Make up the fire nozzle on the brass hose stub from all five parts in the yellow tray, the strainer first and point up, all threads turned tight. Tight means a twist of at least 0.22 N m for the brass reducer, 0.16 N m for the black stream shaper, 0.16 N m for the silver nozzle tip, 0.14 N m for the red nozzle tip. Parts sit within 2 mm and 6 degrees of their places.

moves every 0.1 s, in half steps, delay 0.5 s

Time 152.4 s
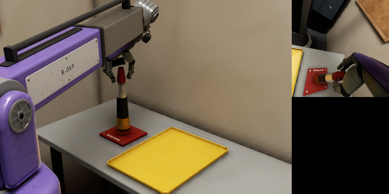C523 R481618570511598514402513488035t515522622i523572623m506573623r491531578l482532571e492566547

Ri500497500
Ri500495500
Ri500493499
Rt500502500i500498500m500499500
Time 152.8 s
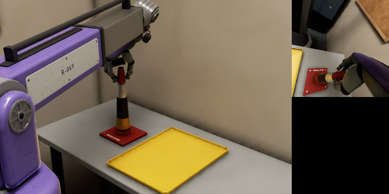C523 R481618570512598514402513488025t515527622i523568623m506566623r491531578l482532571e492566547

Rt500508498i499497499m499496499r500500498l501500499
Rt501512497i499496499m499494498r500499496l502499496
Ri499495499
R500496498500514500500t501511497i499493499m500494498r500499496l502499496
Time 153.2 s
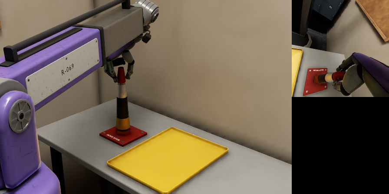C523 R481618570511598514402513488025t515525622i524565623m507566623r491531578l482532571e492566547

R498496500500540500500t500512496r500499496l502499496
R498498500500570500500t501513496i499492498m500493497r500499496l501499496
R498498500500594498500r500499496l501499496
R498498502500610498500r500499496l501500496
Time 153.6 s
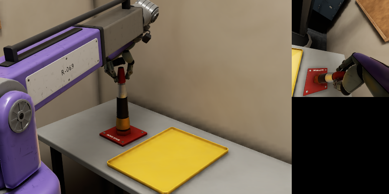C523 R481618570511598514402513488022t515527622i523564623m506565623r492531576l482532568e492566547

R500498502502614498500t502515496i499492498m500492498r500499496
R502496502502614500500t502516495i499491498m499491497r500499496l500500498
R502496502502614498500t502518494i498490498r500499496l500500498
R502498500500616498500m499490496r500499496
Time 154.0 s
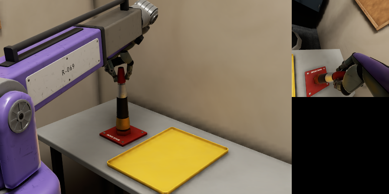C523 R481618571515598508403513521021t515528622i524563623m506565623r492530572l484530563e491566543

R502498500500614498500r500500496l500501499
R504498500500616498500t503518494l500501499
R506498499500616498500
R504498498500614496500
